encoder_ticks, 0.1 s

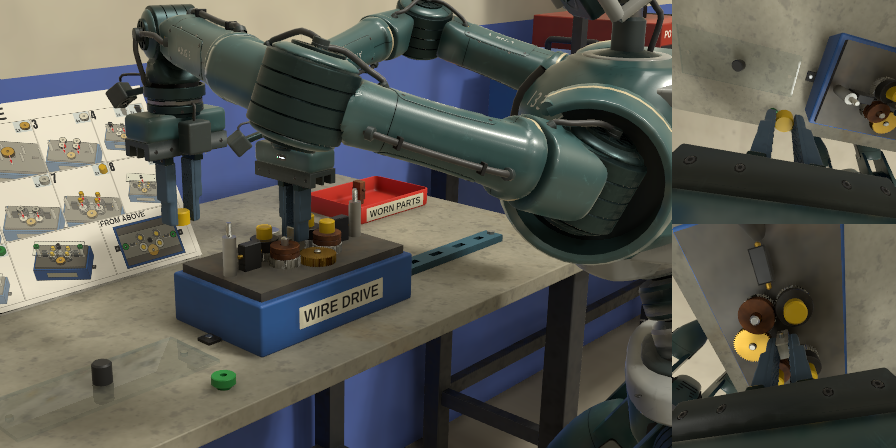R joints 109 11 -105 89 -71 80 10, 445 9 117, 0 0 -100, 90 -44 0, 13. L joints 114 39 -103 84 108 -95 18, 511 215 194, -1 1 -100, -44 -90 0, 21. Torso joints 320. Base. Camera -4 1191 514, 30 -91 -29, -95 -31 0
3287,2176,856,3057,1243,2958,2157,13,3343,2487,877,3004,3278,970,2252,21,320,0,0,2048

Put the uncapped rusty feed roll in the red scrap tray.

3280,2175,851,3059,1236,2950,2159,0,3342,2487,877,3003,3278,970,2251,9,320,0,0,2048
